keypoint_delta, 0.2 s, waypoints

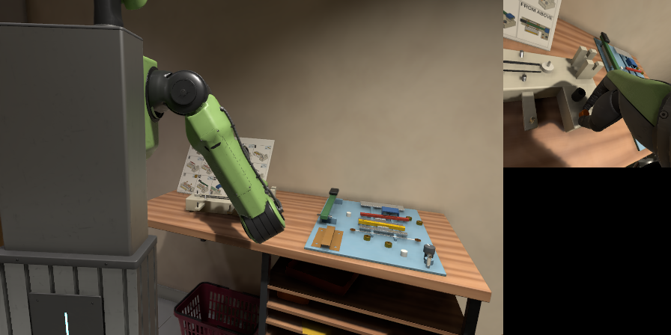R 18 343 1027, 0 100 -1, 80 1 59, 4, tips 15 33 125, 15 60 126, 6 44 72, -10 40 63. Base. Camera 1235, 1 20 98, 100 -4 0

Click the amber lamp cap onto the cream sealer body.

R500497500504500503497500497t500504499i500496499m500500499r500501499 B500500500
